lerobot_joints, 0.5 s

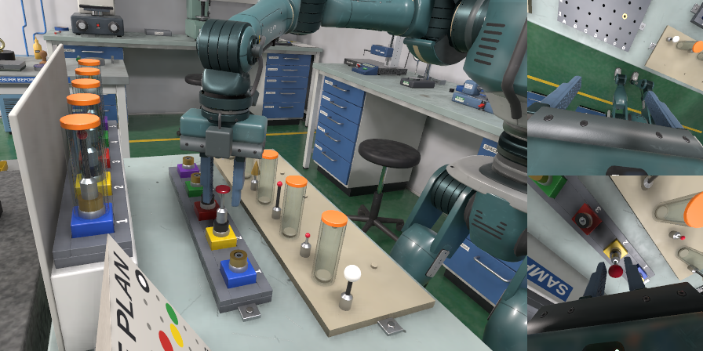R joints 90 19 -102 61 -84 80 -12, 583 -130 952, 0 0 -100, -80 60 0, 31. L joints -25 130 41 117 126 -81 47, 370 251 1159, 0 0 -100, 0 -100 0, 110. Torso joints 441. Base. Camera 794 304 1213, -49 -76 -42, -86 51 8
{"right_j1.pos": 90.3, "right_j2.pos": 18.9, "right_j3.pos": -102.3, "right_j4.pos": 61.2, "right_j5.pos": -83.8, "right_j6.pos": 79.7, "right_j7.pos": -11.7, "right_grip.pos": 29, "left_j1.pos": -25.4, "left_j2.pos": 130.4, "left_j3.pos": 40.9, "left_j4.pos": 116.6, "left_j5.pos": 125.9, "left_j6.pos": -81.5, "left_j7.pos": 46.8, "left_grip.pos": 100, "t1.pos": 440.9, "forward.pos": 0.0, "left.pos": 0.0, "turn_left.pos": 0.0}

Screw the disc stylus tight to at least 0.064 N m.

{"right_j1.pos": 89.2, "right_j2.pos": 19.3, "right_j3.pos": -100.0, "right_j4.pos": 61.3, "right_j5.pos": -85.5, "right_j6.pos": 80.6, "right_j7.pos": -75.7, "right_grip.pos": 29, "left_j1.pos": -25.4, "left_j2.pos": 130.4, "left_j3.pos": 40.9, "left_j4.pos": 116.5, "left_j5.pos": 125.9, "left_j6.pos": -81.5, "left_j7.pos": 46.7, "left_grip.pos": 100, "t1.pos": 440.7, "forward.pos": 0.0, "left.pos": 0.0, "turn_left.pos": 0.0}
